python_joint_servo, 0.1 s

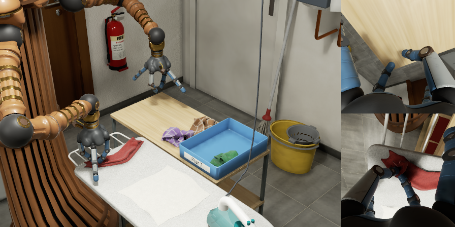R joints 57 72 -130 136 48 -76 62, 362 -166 909, -1 3 -100, 88 47 0, 2, tips 0 -10 177, 132 0 168, 0 12 180, -132 0 168. L joints 92 77 -116 132 63 -81 127, 417 412 979, 0 0 -100, -15 -99 0, 34, tips 0 27 179, 146 0 157, 0 -27 179, -146 0 158. Torso joints 490. Base. Camera 1269 -1575 2124, -32 80 -52, 93 36 -2
right.servo_j([0.995, 1.259, -2.275, 2.375, 0.846, -1.331, 1.082])
right.gripper.move(0.002)
right.move_thumb(0.000, -0.010, 0.177)
right.move_index(0.132, 0.000, 0.168)
right.move_middle(0.000, 0.012, 0.180)
right.move_ring(-0.132, 0.000, 0.168)
left.servo_j([1.600, 1.343, -2.020, 2.306, 1.092, -1.409, 2.215])
left.gripper.move(0.034)
left.move_thumb(0.000, 0.027, 0.179)
left.move_index(0.146, 0.000, 0.157)
left.move_middle(0.000, -0.027, 0.179)
left.move_ring(-0.146, 0.000, 0.158)
torso.move(0.490)
base.move(0.000, 0.000, 0.000)

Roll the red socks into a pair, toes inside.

right.servo_j([0.995, 1.260, -2.279, 2.376, 0.845, -1.330, 1.076])
right.gripper.move(0.034)
right.move_thumb(0.000, -0.027, 0.179)
right.move_index(0.146, 0.000, 0.158)
right.move_middle(0.000, 0.027, 0.179)
right.move_ring(-0.143, 0.000, 0.161)
left.move_ring(-0.146, 0.000, 0.157)
